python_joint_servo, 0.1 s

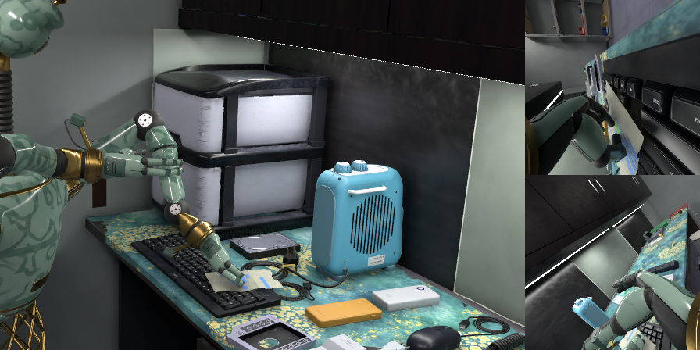R joints 144 27 81 137 44 69 22, 352 56 302, 41 91 -3, 91 -41 -8, 81, tips 13 -10 103, 18 89 104, 3 90 105. L joints 134 26 18 116 2 33 -98, 495 175 23, 62 38 -69, -54 84 -2, 7, tips 14 -25 90, 15 -52 92, 5 -37 54. Torso joints 552. Camera 828 -1213 630, -20 95 -25, 97 22 5
right.servo_j([2.514, 0.470, 1.415, 2.398, 0.760, 1.198, 0.393])
right.gripper.move(0.081)
right.move_thumb(0.013, -0.010, 0.103)
right.move_index(0.018, 0.089, 0.104)
right.move_middle(0.003, 0.090, 0.105)
left.servo_j([2.331, 0.462, 0.309, 2.031, 0.040, 0.569, -1.703])
left.gripper.move(0.007)
left.move_thumb(0.014, -0.025, 0.090)
left.move_index(0.015, -0.052, 0.092)
left.move_middle(0.005, -0.037, 0.054)
torso.move(0.552)

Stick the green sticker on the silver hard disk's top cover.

left.servo_j([2.331, 0.461, 0.308, 2.030, 0.041, 0.566, -1.702])
left.gripper.move(0.000)
left.move_thumb(0.015, -0.029, 0.089)
left.move_index(0.016, -0.048, 0.090)
left.move_middle(0.005, -0.038, 0.053)
